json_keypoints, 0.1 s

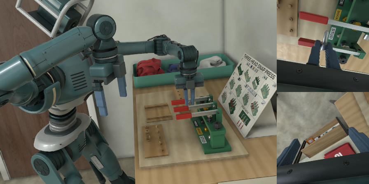R 383 -260 410, 0 0 -100, 0 100 0, 110. L 486 170 208, -1 -1 -100, 92 40 -2, 13. Base. Camera 763 -889 735, -40 83 -39, 92 38 -12
{"right": {"points": [383.5, -260.2, 529.7, 383.4, -325.1, 409.7, 383.4, -195.1, 409.7]}, "left": {"points": [487.5, 170.8, 327.9, 501.0, 176.4, 207.7, 470.6, 163.1, 208.2]}, "base": [0.0, 0.0, 0.000]}

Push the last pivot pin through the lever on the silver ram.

{"right": {"points": [383.5, -260.3, 529.9, 383.4, -325.2, 409.8, 383.4, -195.2, 409.9]}, "left": {"points": [540.0, 162.2, 334.6, 553.8, 167.3, 214.6, 526.0, 155.1, 214.7]}}
